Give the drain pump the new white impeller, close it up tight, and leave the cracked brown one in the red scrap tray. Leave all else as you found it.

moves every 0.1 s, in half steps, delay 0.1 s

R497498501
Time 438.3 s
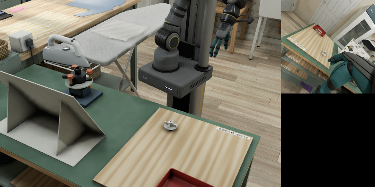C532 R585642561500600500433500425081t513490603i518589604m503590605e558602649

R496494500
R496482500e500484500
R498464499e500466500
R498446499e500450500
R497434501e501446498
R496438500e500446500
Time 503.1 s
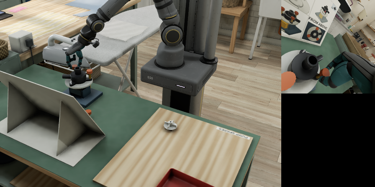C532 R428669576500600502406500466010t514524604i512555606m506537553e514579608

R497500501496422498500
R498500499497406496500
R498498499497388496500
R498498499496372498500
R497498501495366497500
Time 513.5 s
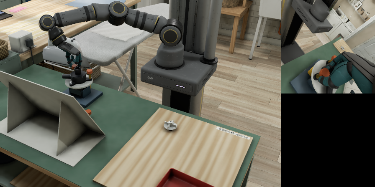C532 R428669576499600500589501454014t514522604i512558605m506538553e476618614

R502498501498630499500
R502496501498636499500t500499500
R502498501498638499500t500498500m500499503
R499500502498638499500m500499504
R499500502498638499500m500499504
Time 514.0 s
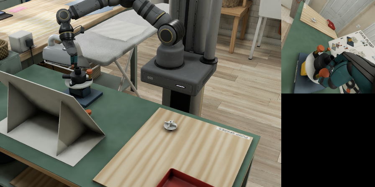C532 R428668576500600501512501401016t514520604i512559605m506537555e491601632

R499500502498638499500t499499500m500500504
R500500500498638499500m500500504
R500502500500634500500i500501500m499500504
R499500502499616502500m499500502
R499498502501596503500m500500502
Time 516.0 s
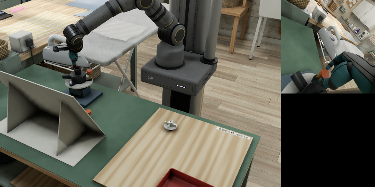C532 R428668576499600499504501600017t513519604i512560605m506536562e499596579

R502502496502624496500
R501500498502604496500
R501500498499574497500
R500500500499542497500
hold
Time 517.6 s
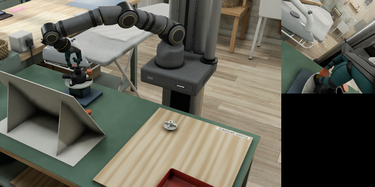C532 R428669576500600500565500576010t513523604i513556605m506537560e487610579

R500498500500418500500m500500497
R500498500502390501500i502488497m500500497
R499498502502372501500t501510498i502490498e579406512
R501498503502366501500t500506499i501494499m500500497
R499498502500364500500t500506499i500495499
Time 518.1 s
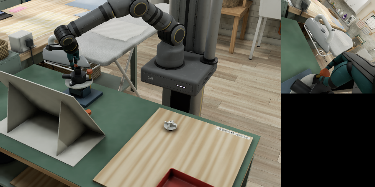C532 R428669576500600500495500600011t513522604i513555605m506537556e500595579

R500500500500364500500t500508498i500494498m500500498
R500500500500364500500t500511497i501493498m500501498
R502500501500364500500t499512497i501492498
R501500503500364500500t499512497i502490498
R501500503498368499500t499513497i502489497m500500499
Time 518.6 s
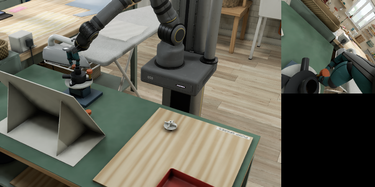C532 R428669576501600500413500549011t514523604i513555605m506538554e514581592

R501500503498386499500
R499500502497406501500i502488496
R498500504499420502500i502487496
R496502503499424502500
R496502503500426500500
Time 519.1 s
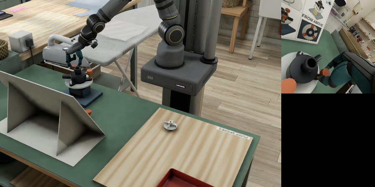C532 R429669576500600501401500483010t514524604i513556605m506537553e517578601

R496502503498426499500
R497500501496424498500
R497500501496410498500e447542610
R496500500496390498500
R496498500496374498500
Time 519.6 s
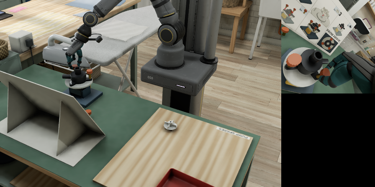C532 R429669576499600502434501424010t514524604i513556605m506537553e507584622

R496498500495366497500
R497498501497364496500
R497500501497364496500
R497500501499364497500
R497500501499364497500
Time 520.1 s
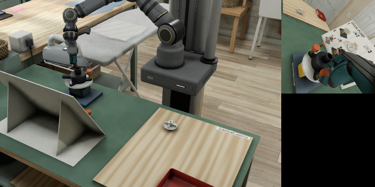C532 R428668576499600500528501404010t514523604i514555605m506537553e488604631

R498500499499366497500
R498500499502368496500
R500500500502384496500
R500500500502406496500
R500500500502440496500
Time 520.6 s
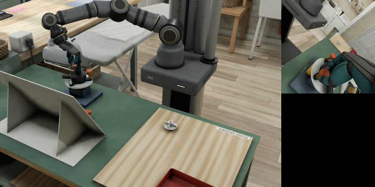C532 R428668576499600500593501463010t515524604i514556605m506537553e476619612

hold
R500500500501490498500t497511496
hold
hold
Rt498510497i501489497
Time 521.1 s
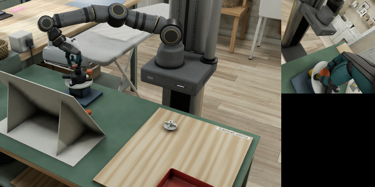C532 R428668576499600500597501476010t514524604i514556605m506537553e475621608

R500500500501508498500t499504499i500495499
R500500500501526498500t501500500i500501500
R500500500499552497500t500499500
R500500500498584499500t500498500i500502500
R500498500498612499500t500498500i500502500
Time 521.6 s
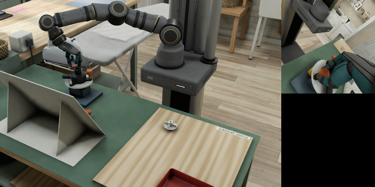C532 R428669576500600500589501454013t514522604i513558605m506537553e476618614

R502498501498630499500t500498500e558428610
R502498501498636499500
R502498501498638499500t500498500m500499504
R500498500498638499500t499498500m500500505
R499498502496640498500m500500506
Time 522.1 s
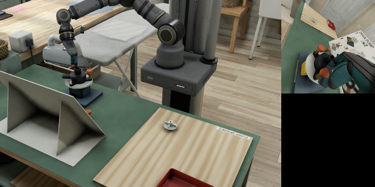C532 R428668576499600501513501401016t514520604i513559605m506537556e491601631

R499500502496638498500i499501500m500500505
R499500502498638499500m500500504
R499502502500634500500m500500503
R499500502500616500500
R499498502499596502500
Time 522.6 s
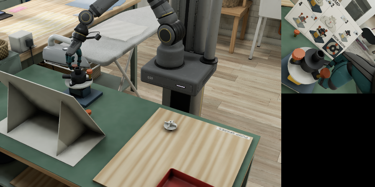C532 R429669576501600501431501428017t513519604i513560605m506537561e506585624

R498496499499580502500
R499496497499574502500
R499494497499572502500
R499494497500572500500
R498496499502572501500
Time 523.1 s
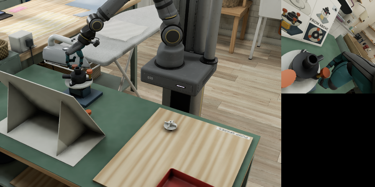C532 R429669576501600499402500479017t513519604i512560605m506537562e515579605

R496496500502582501500
R495498502502604501500e488512447
R495496502502622501500
R496498500504634502500
R498498499504636500500
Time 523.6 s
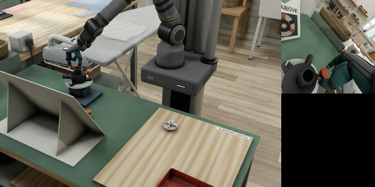C532 R428668576501600498412502547017t513519604i512560605m506537562e516580594

R499500497504638500500
R501500498503638499500
R501500498503638499500
R502500496501636498500
R502500496501636498500
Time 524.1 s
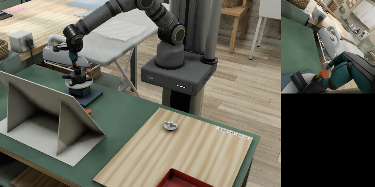C532 R428668576499600500503500600018t513518604i512560605m506537562e499596578

R501502498499626497500
R501502498499604497500
R500500500499574497500
R501500498499540497500
R502500501
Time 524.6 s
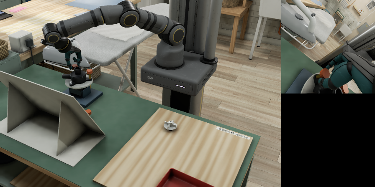C532 R428668576499600500567500574018t513518604i512560605m506537562e487611578

hold
hold
hold
Rt500504500i500494500
hold
Rt500504500i500494500
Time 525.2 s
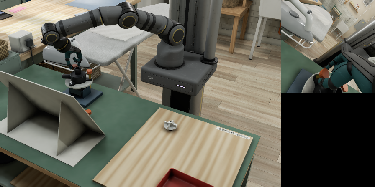C532 R429668576500600500568500573015t513520604i512558606m506537562e486611579

Rt500501500i501494500
R500498500500498500500t500503499i501495498
R498500499500494500500t501509498i502490497m500500498
R498500499502476501500t501513496i502487495m500500497
R498498499502452501500t501513497
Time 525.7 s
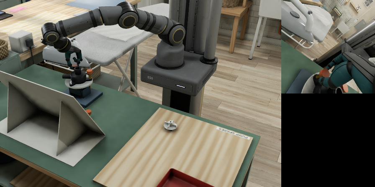C532 R428669576500600500565500576011t513522604i513555605m506537560e487610578

R500498500500418500500i502486496m500500497e550438493
R500498500500390500500
R500498500500372500500m500500497
R500498500502364501500
R500498500500364500500
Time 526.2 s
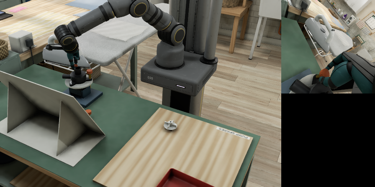C532 R428668576500600500495500600011t513522604i513554605m506537556e500595579

R500498500500364500500m500500498
R500498500500364500500
R500500500500364500500
R500500500499366502500i502488496m500500498
R500500500498368499500
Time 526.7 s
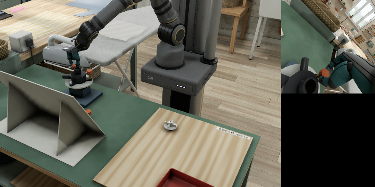C532 R428668576501600500413500549011t514522604i513554605m506537554e515581591

R500500500498386499500
R500500500500404500500
R499500502499420502500
R499500502497424501500
R499500502498426499500
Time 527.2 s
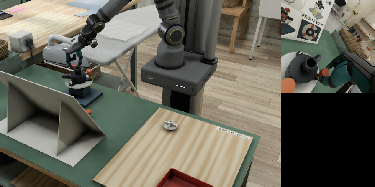C532 R429668576500600501403500477010t514524604i513555606m506537553e516578603

R497500501498426499500e466514584
R498500499498424499500
R498500499496410498500t498510497i502485495m500501500
R498498499495390497500
R498498499495374496500
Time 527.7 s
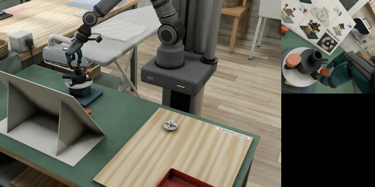C532 R429668576499600502434501425010t513524604i513555605m506538553e508583621

R497498501495366497500
R497498501496364498500
R497498501496364498500
R499498502499364497500
R499500502499364497500
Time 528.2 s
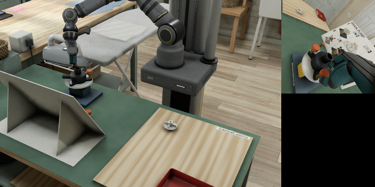C532 R428668576498600500528501404011t513523604i513555605m506538553e489602629

R499500502502366496500
R499500502502368496500
R499498502502384496500
R500496500500406496500
R502494501502440496500
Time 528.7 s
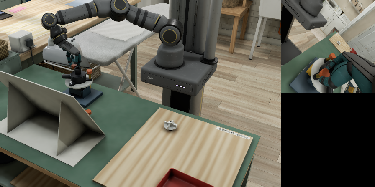C532 R428668576499600499593501463011t512523604i513555605m506538553e476618611

R502494501501470498500
hold
Rt502512497
R500498500
hold
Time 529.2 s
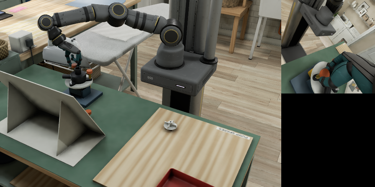C532 R428667576500600500597500476011t513523604i513554605m506538553e475620607

hold
R500488500
R501474498500502500500
R503450495500510500500e511472487
R508434488500520500500e519452485
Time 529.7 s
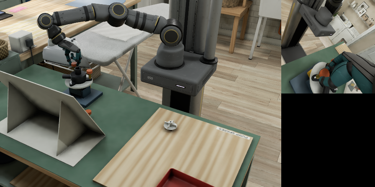C532 R428664576500600500597500474011t513522604i513554605m506538553e475619606

R525422461500540500500e534424499
R547424431500556500500e547408518
R565456403500570500500
R575498387500576500500
R579542383498580499500
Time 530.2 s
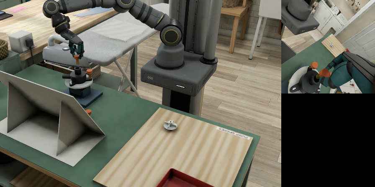C532 R438652561499600501579501439011t513522604i513554605m506538553e485601609

R575568385498580499500
R570588396498580499500
R563602406498580499500
R554616420498580499500
R546622433500580500500
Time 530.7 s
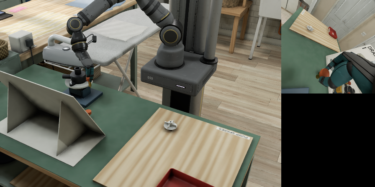C532 R452670539500600500532500405011t513522604i513554605m506538553e495591608

R532614453499574502500
R522596468499566502500
R511570486499546502500
R506550492499528502500i501487497
R502534496499514502500
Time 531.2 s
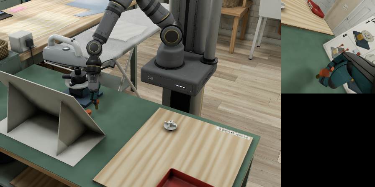C532 R456689533500600500491500400011t513522604i513554605m506538553e494591605

R501522498
hold
hold
hold
hold
Rt501506498i501493498
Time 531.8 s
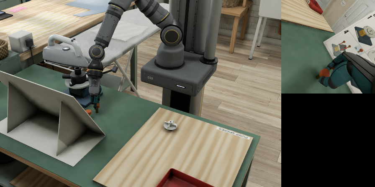C532 R456692533500600500487500401013t513521604i512555606m506538553e492593605

Rt500501500i500499500
Rt500499500i500501500
Rt500499500i500502500
Rt500498500i500502500
Rt500497500i500503500
Rt500494500i500507500m500499503
Rt500496500i500505499m500500505
Rt500499500
Rm499500505
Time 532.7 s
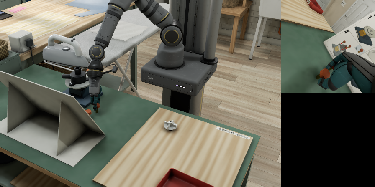C532 R456692533500600500487500401021t513516604i512562605m506537556e492593605

R498490499m499499504
R498474499m499499504
R500454500500508500500m500500502
R500438500500518500500
R500422500500538500500m500500501
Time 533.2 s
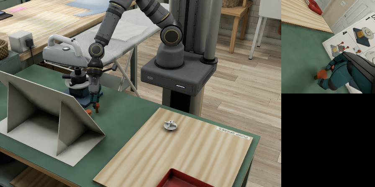C532 R456689533500600500486500401020t513517604i512562605m505537562e494591605

R499410502501560498500
R500408504501574498500
R500416504500578500500
R498426504500574500500
R497432505500574500500
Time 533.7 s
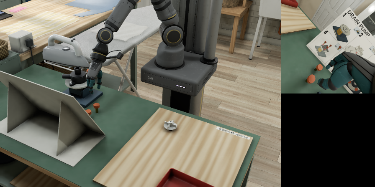C532 R456670534500600501443501418020t513517604i512563605m505536562e519578599

R497432507500574500500
R496432509500578500500
R493430510499582502500
R490420515501594503500
R487410523501608503500
